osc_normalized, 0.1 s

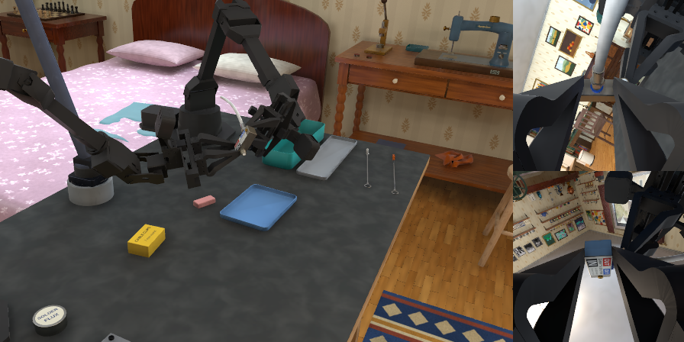R 350 2 981, 84 52 15, -54 82 20, 24. L 368 43 1008, -21 -97 15, -42 -5 -91, 26. Camera 676 -846 1373, -28 86 -43, 94 33 4

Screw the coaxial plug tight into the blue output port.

[0.000, 0.000, 0.000, 0.000, 0.000, 0.000, 0.58, -0.007, -0.005, -0.001, -0.069, 0.103, 0.025, 0.20]
